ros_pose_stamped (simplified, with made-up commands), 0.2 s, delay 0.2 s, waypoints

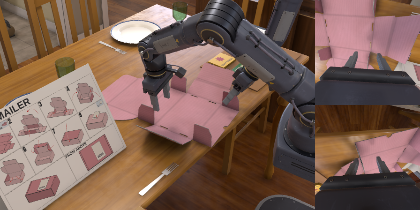R 389 -6 59, 42 24 -87, -4 97 25, 54. L 539 211 116, -4 -17 -98, -4 98 -17, 58. Base. Camera -94 1161 941, 45 -66 -59, -82 -57 0
right_pose: {position: {x: 0.3889, y: -0.0065, z: 0.0592}, orientation: {x: 0.005, y: 0.968, z: 0.126, w: 0.219}}
right_gripper: {position: 0.0543}
left_pose: {position: {x: 0.5393, y: 0.2114, z: 0.1160}, orientation: {x: 0.019, y: -0.996, z: 0.085, w: 0.021}}
left_gripper: {position: 0.0579}
base: {forward: 0.0000, left: 0.0000, turn_left: 0.000}

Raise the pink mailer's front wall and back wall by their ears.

right_pose: {position: {x: 0.4006, y: -0.0243, z: 0.0298}, orientation: {x: -0.007, y: 0.942, z: 0.045, w: 0.332}}
right_gripper: {position: 0.0514}
left_pose: {position: {x: 0.5971, y: 0.2182, z: 0.0980}, orientation: {x: 0.018, y: -0.996, z: 0.020, w: 0.081}}
left_gripper: {position: 0.0510}
base: {forward: -0.0001, left: -0.0001, turn_left: 0.000}
